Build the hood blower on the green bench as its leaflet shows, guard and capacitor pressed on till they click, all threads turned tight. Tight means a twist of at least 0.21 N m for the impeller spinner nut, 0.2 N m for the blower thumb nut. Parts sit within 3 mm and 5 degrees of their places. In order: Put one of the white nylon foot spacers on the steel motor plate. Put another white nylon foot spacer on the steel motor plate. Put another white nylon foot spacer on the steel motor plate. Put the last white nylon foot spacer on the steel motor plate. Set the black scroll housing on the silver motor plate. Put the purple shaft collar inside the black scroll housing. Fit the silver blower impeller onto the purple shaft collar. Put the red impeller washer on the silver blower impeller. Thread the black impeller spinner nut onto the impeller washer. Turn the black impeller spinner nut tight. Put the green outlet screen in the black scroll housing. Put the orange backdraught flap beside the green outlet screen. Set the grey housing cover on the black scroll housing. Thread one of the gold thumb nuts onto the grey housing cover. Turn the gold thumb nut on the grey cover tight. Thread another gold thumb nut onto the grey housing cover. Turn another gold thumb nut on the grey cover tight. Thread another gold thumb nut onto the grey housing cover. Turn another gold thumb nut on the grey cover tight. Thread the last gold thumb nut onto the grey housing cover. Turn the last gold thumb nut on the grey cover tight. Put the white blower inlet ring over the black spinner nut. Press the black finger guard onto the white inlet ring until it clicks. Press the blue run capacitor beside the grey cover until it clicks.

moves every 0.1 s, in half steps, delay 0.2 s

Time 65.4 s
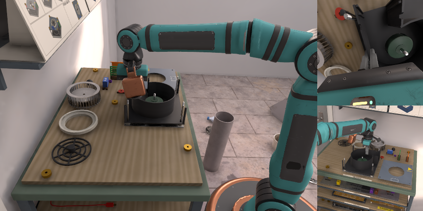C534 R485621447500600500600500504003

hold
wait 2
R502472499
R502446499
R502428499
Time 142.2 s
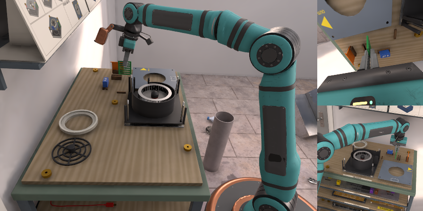C534 R473611498480598499504500400004

R569434403
R550454408498500501500
R529480424
R514496444
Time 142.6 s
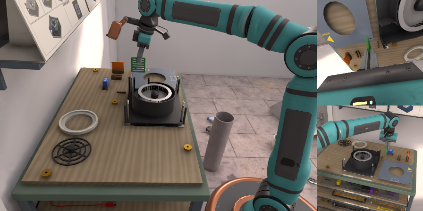C534 R489598481480598500504500400004

R504504469
hold
hold
R502496499501500502500
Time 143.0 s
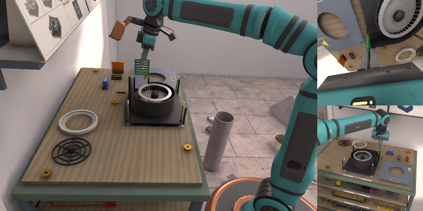C534 R492597470479598499504500400004

hold
hold
hold
R502498496
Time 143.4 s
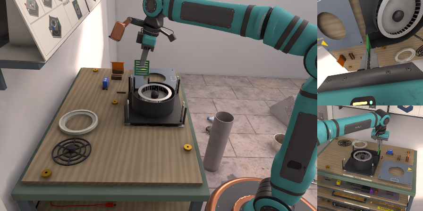C534 R492597470479598499504500400004

R502502496
R502506496
R502510499
R502510499
R502510499
